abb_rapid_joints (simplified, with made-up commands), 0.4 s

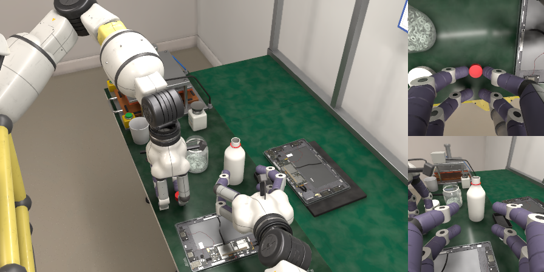R joints 93 42 -94 107 -55 21 -128, 731 50 110, 20 92 -35, 98 -21 0, 75, tips 29 -50 234, 29 50 235, -29 50 235, -29 -50 235. L joints -60 147 72 120 109 -78 163, 540 157 24, 0 0 -100, -13 -99 0, 29, tips 29 26 235, 29 -29 235, -29 -19 234, -29 18 235. Torso joints 384. Camera 316 -658 998, 29 70 -66, 92 -38 0
T_ROB_R: MoveAbsJ [92.7,42.0,-93.8,107.0,-55.0,21.0,-128.2], v10, fine, tool0;
T_ROB_R: g_MoveTo 75.0;
T_ROB_R: Set_thumb [29.5,-50.2,234.2];
T_ROB_R: Set_index [29.5,50.4,234.7];
T_ROB_R: Set_middle [-29.5,50.4,234.7];
T_ROB_R: Set_ring [-29.5,-50.4,234.7];
T_ROB_L: MoveAbsJ [-60.0,146.5,72.1,119.6,109.4,-77.5,163.1], v10, fine, tool0;
T_ROB_L: g_MoveTo 29.5;
T_ROB_L: Set_thumb [29.5,26.4,234.8];
T_ROB_L: Set_index [29.5,-28.7,234.8];
T_ROB_L: Set_middle [-29.5,-19.0,234.5];
T_ROB_L: Set_ring [-29.5,18.5,234.6];
Set_torso [384.2];

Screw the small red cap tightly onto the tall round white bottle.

T_ROB_R: MoveAbsJ [92.9,41.9,-94.0,107.1,-55.2,20.8,-127.9], v10, fine, tool0;
T_ROB_R: g_MoveTo 75.3;
T_ROB_R: Set_thumb [29.5,-50.5,234.3];
T_ROB_R: Set_index [29.5,50.8,234.8];
T_ROB_R: Set_middle [-29.5,50.8,234.8];
T_ROB_R: Set_ring [-29.5,-50.8,234.8];
T_ROB_L: MoveAbsJ [-58.0,146.6,71.2,119.6,111.1,-77.2,162.4], v30, fine, tool0;
T_ROB_L: g_MoveTo 28.2;
T_ROB_L: Set_thumb [29.5,25.6,234.6];
T_ROB_L: Set_index [29.5,-27.7,234.7];
T_ROB_L: Set_middle [-29.5,-11.0,234.5];
T_ROB_L: Set_ring [-29.5,10.7,234.6];
Set_torso [383.1];
